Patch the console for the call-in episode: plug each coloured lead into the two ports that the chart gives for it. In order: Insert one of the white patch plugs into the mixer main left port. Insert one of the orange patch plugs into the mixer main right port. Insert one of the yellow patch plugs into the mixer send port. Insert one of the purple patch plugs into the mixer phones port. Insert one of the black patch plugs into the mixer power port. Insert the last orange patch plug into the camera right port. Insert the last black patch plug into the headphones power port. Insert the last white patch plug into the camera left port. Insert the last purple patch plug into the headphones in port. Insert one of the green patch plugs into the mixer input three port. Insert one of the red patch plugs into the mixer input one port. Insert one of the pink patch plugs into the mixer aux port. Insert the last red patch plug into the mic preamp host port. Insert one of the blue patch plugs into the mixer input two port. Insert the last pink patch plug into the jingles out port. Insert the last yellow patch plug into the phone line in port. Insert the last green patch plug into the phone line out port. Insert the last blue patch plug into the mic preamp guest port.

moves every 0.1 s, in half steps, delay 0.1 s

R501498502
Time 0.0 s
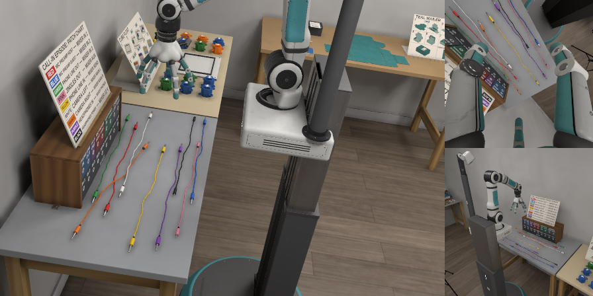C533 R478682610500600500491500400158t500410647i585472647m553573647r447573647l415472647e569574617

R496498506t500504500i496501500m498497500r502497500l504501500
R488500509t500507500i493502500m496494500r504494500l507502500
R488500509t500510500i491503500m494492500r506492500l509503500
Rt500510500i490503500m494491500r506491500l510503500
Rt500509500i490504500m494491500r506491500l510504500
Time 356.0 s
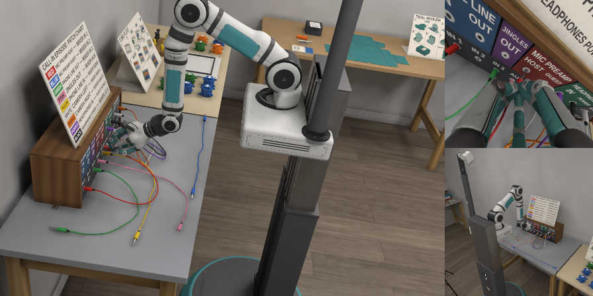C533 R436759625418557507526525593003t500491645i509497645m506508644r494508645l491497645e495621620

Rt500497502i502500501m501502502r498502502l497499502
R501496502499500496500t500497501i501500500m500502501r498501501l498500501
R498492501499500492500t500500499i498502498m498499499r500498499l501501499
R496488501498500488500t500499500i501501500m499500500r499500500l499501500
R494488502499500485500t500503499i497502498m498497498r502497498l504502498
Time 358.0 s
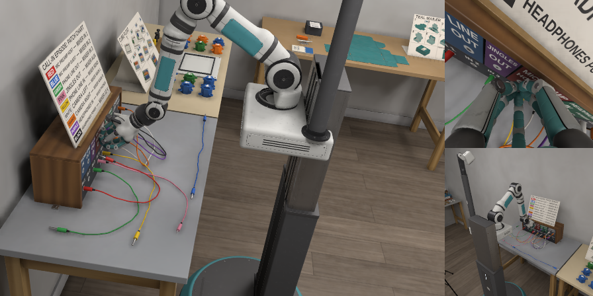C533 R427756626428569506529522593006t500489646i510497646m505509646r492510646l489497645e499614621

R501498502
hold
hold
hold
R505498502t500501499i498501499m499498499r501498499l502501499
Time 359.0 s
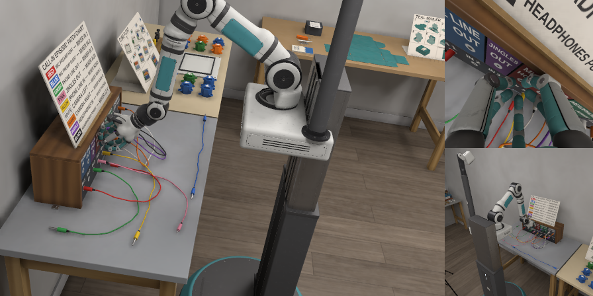C533 R429757626428570506529522593033t500475647i522493646m513520646r485520647l477493646e499614621

R504498500i505498501
R504500500r500501500
R505502502i505498501m501501500
R507502502499500498500i504498501
R509502501
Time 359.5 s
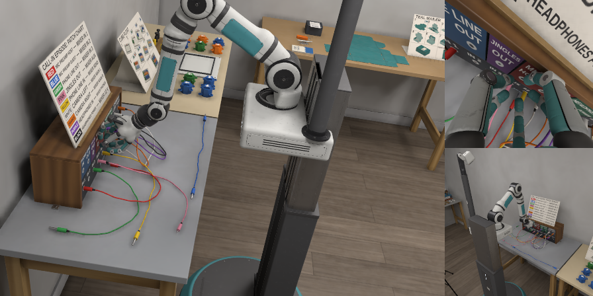C533 R430757625429570506529522593038t500473646i526492646m516522647r484522647l474492646e499614621

R511500500
R509500501i499500500
hold
hold
hold
R513490500500502500500t500503500i497501500m498497500r502497500l503501500
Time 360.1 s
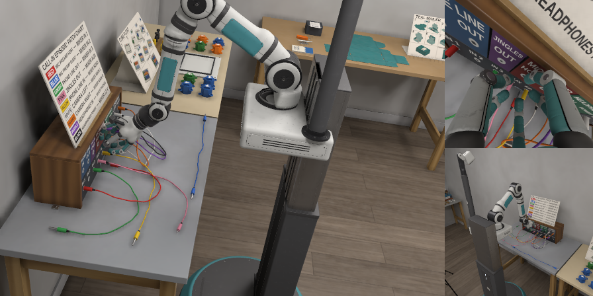C533 R431758625429570506530522593039t500473646i527491647m516523647r484522647l474492646e499614621

R526480497500506500500t500504500i495502500m497496500r503496500l505501500
R540472492500512500500t500504500m497496500r503496500
R550474490499516498500t500504500i495502500m497496500r503496500l505501500
R555478486499522498500t500502500i497501499m498497499r502497499l503501499
R558482483500528500500t500509496i487504493m492488493r508489493l513504493
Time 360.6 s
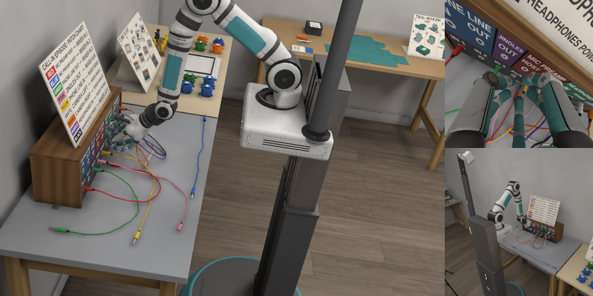C533 R440752624431571512539522589028t500477646i522493647m513518647r487518647l479493647e504607615

R560490478502532499500t500502500i498501500m499498500r501499500l501501500
R559494476501534497500t500505498i493502497m496494497r504494497l507502497
R557500477499536498500t500509495i488504493m493490493r508489493l512504493
R556504477499536498500t500498501i502499501m501502501r499502501l498499501
R554510478499536498500i506498504m504506504r496506504l493498504
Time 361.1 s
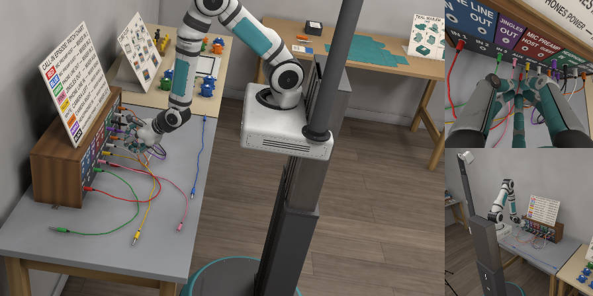C533 R455751618438572532564522574007t500486642i510496641m506509642r494508642l490496641e508605600

R550514479499536498500
R550518479499536498500
R550522479499536498500
R547528478497536499500
R545534479497536499500
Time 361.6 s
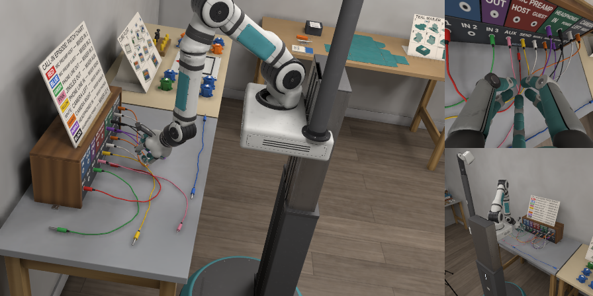C533 R467755613451573548583521552023t500480646i518494647m511516647r489516647l481494646e510608588

R544540481499534498500
R542546480499534498500
R538548482499532498500
R532544484497530499500
R527538488497526499500
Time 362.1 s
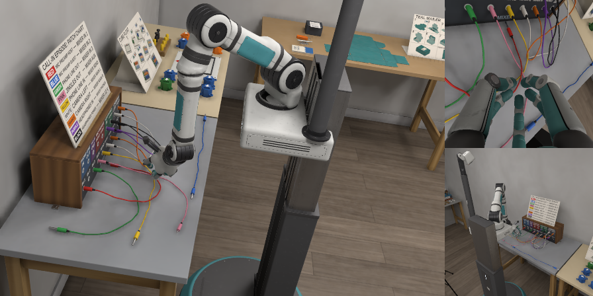C533 R480768607471574561596521521023t500480646i518494647m511516647r489516647l481494646e508621575

R524532491498520501500
R521526492500516500500
R515518494500512500500
R507508497
hold
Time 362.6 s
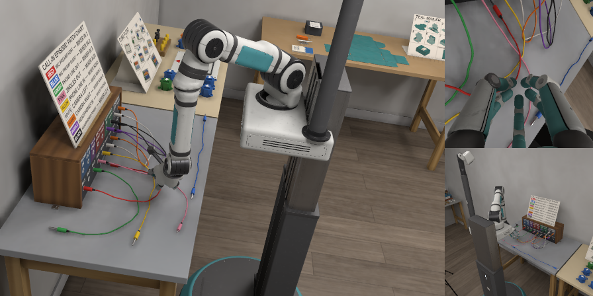C533 R484775604480574564598521506023t500480646i518494647m511516647r489516647l481494646e507627571

hold
R499500513497498499500
R495504525
R492508537497494499500
R492510541498492501500
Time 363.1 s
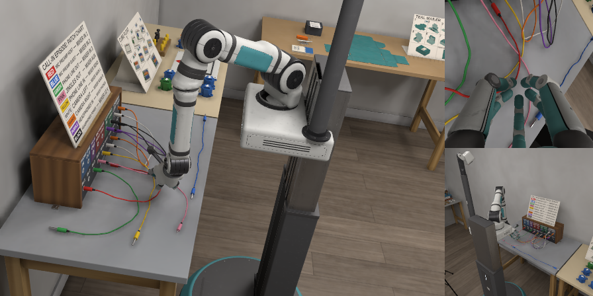C533 R484776606481575564598521506023t500480646i518494647m511516647r489516647l481494646e505628573

R491512544498492501500
R491514540498492501500
R495518527500494500500
R499522515500496500500
R500526506
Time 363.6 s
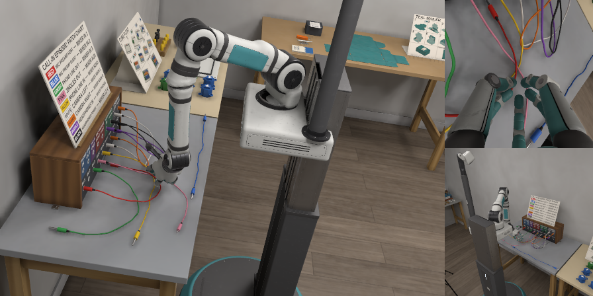C533 R481780616477576561597520512023t500480646i518494647m511516647r489516647l481494646e500631580

R501526504
R501524502
R503518501
R503512501
R503508501
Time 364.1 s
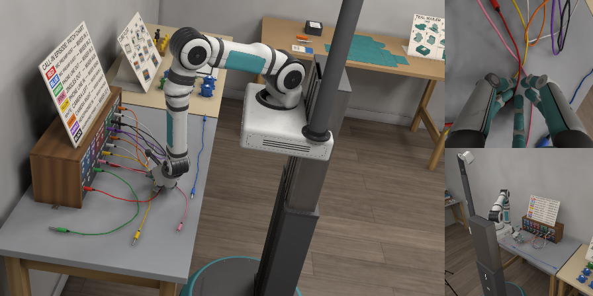C533 R481787617476576561597520513023t500480646i518494647m511516647r489516647l481494646e497638579

hold
hold
hold
R503502501t500503500i497501500m498497500r502497500l503501500
R504504499t500504500i495502500m497496500r503496500l504501500
